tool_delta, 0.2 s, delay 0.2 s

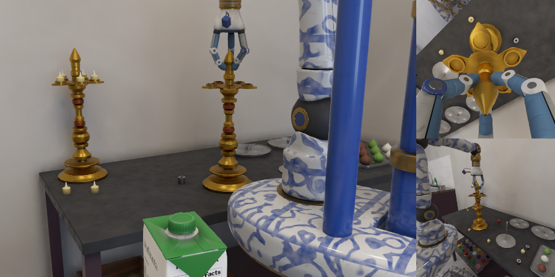R 59 91 1230, 0 100 0, -78 0 63, 19, tips 0 -18 145, 16 7 145, -15 9 146. Base. Camera 443, 0 24 97, 100 0 0

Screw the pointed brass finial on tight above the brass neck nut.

R500500499500500595485t500512494i481495490m517488489 B500500500
